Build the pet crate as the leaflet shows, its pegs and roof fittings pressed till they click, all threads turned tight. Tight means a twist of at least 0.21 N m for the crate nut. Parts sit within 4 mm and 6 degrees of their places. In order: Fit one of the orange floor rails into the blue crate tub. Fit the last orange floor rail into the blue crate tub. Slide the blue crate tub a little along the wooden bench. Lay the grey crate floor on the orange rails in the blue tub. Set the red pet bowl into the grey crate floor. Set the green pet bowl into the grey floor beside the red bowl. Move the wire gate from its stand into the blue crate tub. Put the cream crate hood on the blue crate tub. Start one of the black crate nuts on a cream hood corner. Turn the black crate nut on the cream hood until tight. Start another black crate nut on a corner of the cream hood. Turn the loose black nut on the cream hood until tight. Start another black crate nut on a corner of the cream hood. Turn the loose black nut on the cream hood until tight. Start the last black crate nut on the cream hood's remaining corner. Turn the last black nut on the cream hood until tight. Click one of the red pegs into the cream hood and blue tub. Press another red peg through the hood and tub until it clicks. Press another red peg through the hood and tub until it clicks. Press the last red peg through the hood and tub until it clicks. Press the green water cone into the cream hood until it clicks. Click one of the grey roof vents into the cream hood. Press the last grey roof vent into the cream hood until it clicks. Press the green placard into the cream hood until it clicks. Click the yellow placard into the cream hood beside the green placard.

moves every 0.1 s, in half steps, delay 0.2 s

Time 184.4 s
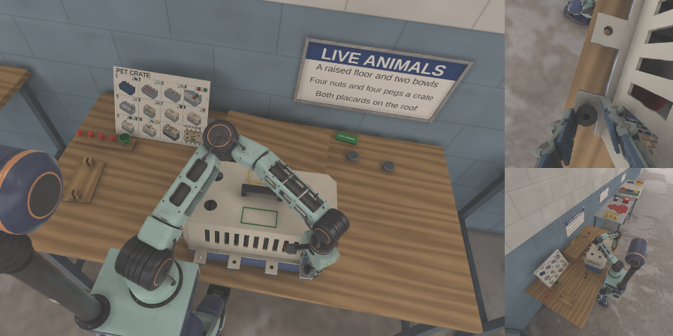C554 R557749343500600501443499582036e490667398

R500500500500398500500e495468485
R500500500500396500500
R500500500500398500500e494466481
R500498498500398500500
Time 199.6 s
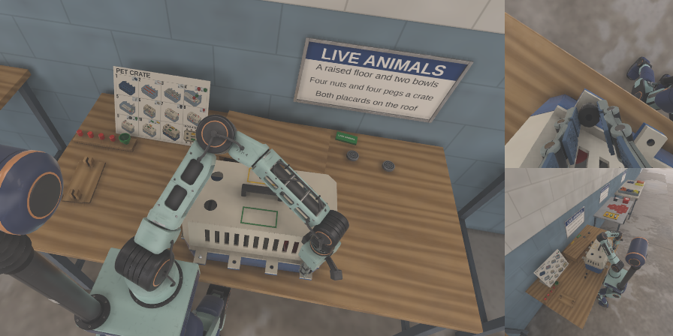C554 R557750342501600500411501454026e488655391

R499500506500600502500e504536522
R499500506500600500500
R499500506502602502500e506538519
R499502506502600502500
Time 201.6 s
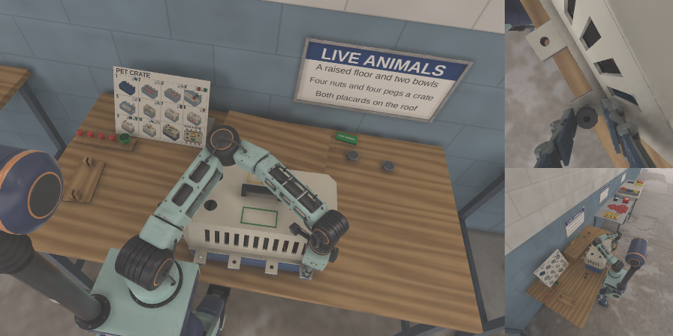C554 R557750343501600501538499593036e491677401

hold
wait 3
R500500498
hold
hold
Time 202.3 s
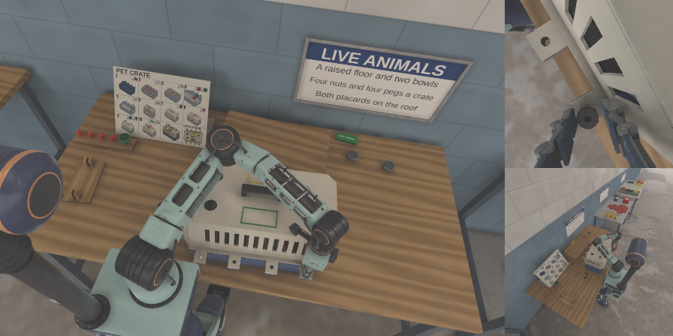C554 R557750343501600501538499592036e492677401

hold
R500476500
R500452500500498500500
R494442501500486500500e489474496
R488444500500474500500
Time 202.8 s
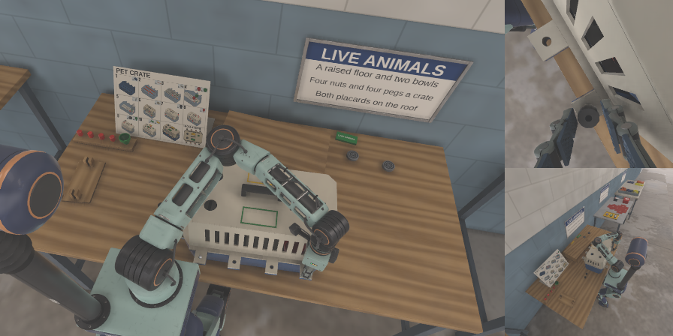C554 R557747342501600501538499593036e491674400

R484448503500466500500
R482452503500464500500
R478456504500466500500
R476456504500464500500e473470499
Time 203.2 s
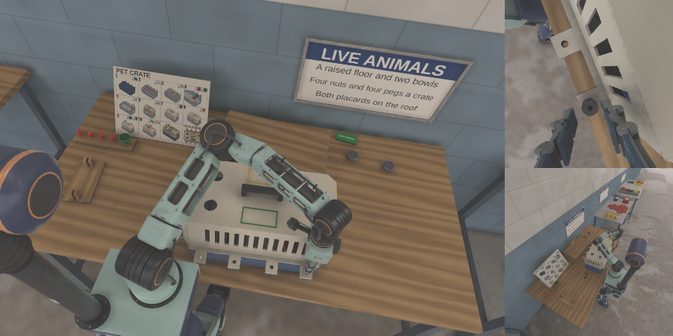C554 R554735343501600501518499598036e486667399

R474456505498464500500
R472460505498466500500
R471460508500464502500
R469460508500464502500
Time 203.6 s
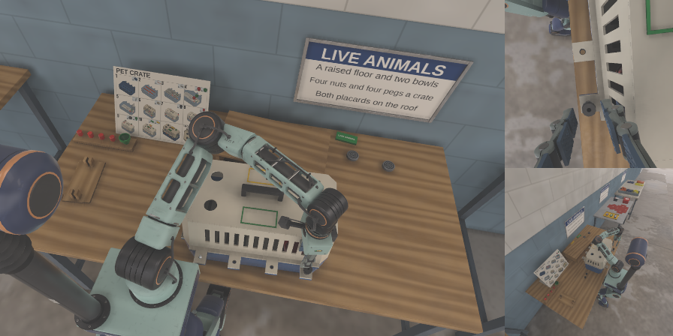C554 R549725344501600500491500600036e479660399

R468464512500466500500
R466466515500464500503e459476500
R464470515500464502500
R463476517500466502500
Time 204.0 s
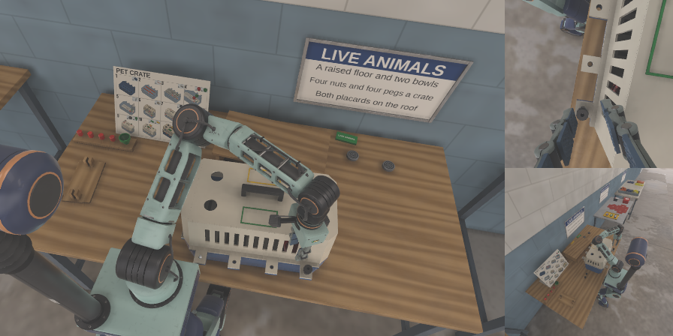C554 R542716346501600501464500593036e470653399

R461480520500468500500
R463484521500468500500
R472490515500476502500
R481496510500484502500
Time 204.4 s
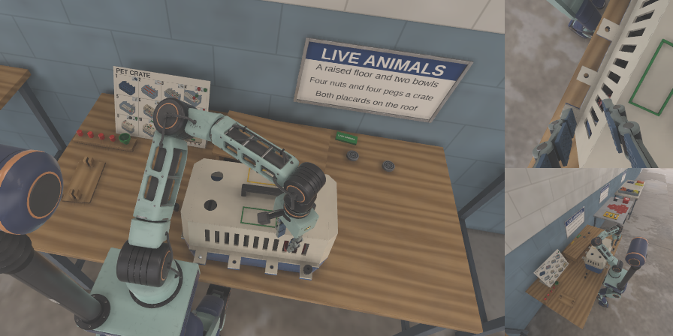C554 R533711350501600501441500581039e458649398

R491500506
hold
hold
hold
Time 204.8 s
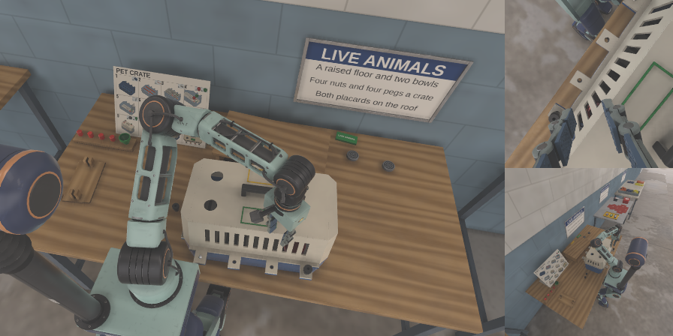C554 R530710352501600501433500574039e455648398

B500502500
B500506500
B500510500
B500514500
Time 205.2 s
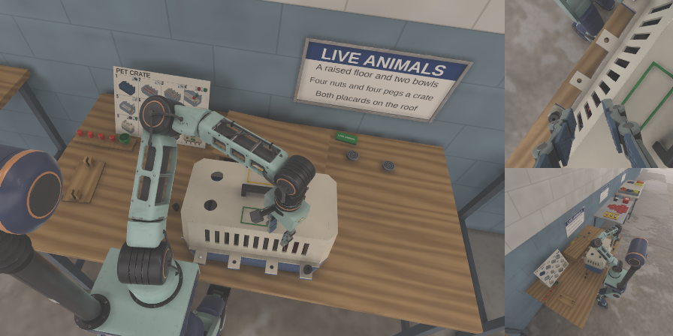C554 R530710352500600501433499574039e455648398

B500518500
B500522500
B500525500
B500527500
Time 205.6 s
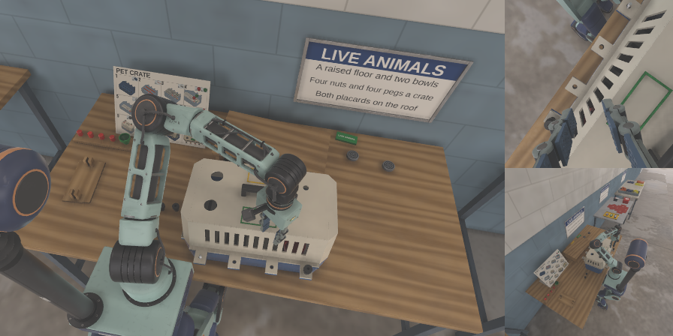C554 R523710354500600501433499574039e447648399

B500530500
B500533500
B500535500
B500536500
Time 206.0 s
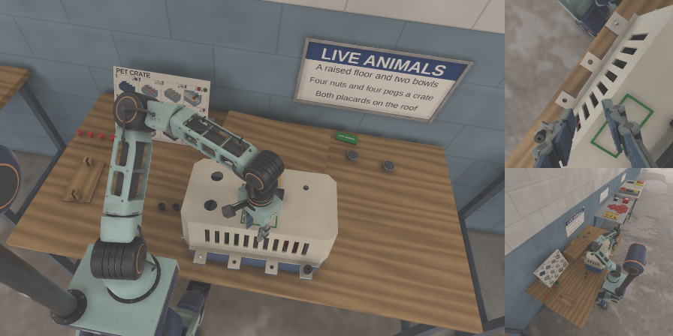C554 R510710356500600501433499574039e434648402

B500537499
B500538499
B500537500
B500537500
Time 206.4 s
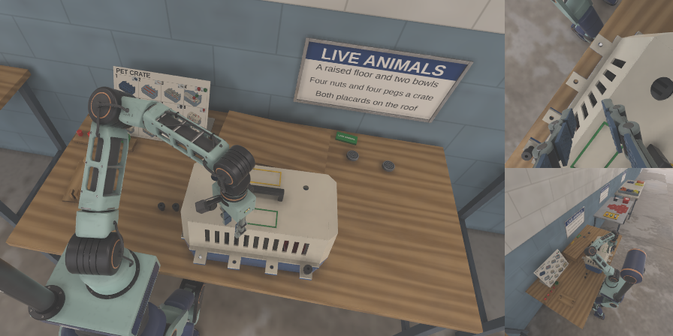C554 R494710358500600501433499574039e418648404

B500536500
B500534500
B500533500
B500531500
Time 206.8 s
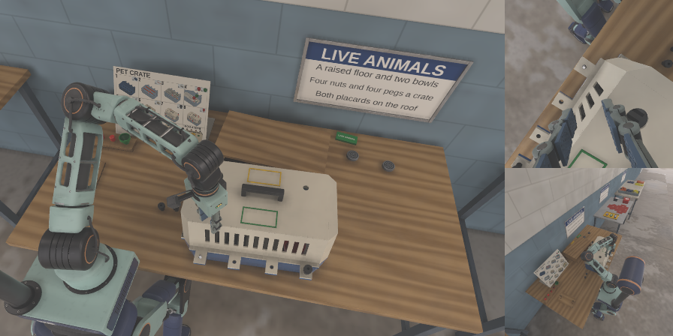C554 R478710361500600501433499574039e402648407

B500528500
B500525500
B500522500
B500518500
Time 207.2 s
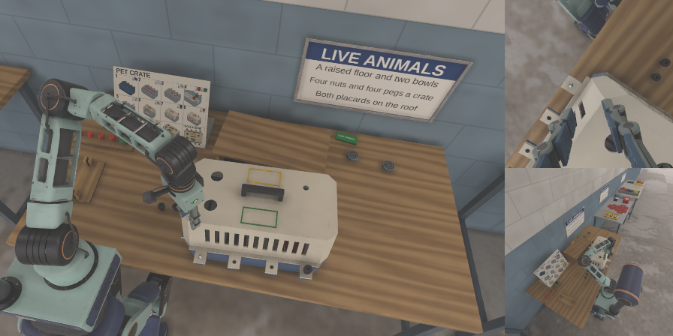C554 R465710363500600501433499574039e390648409

B500514500
B500511500
B500507500
hold
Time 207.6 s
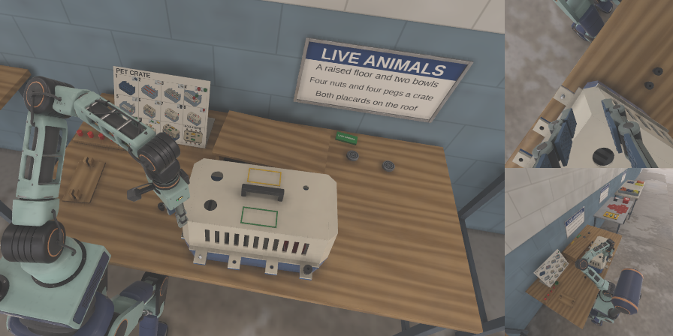C554 R458710365500600501433499574039e383648410

hold
hold
hold
R489500506500492500500
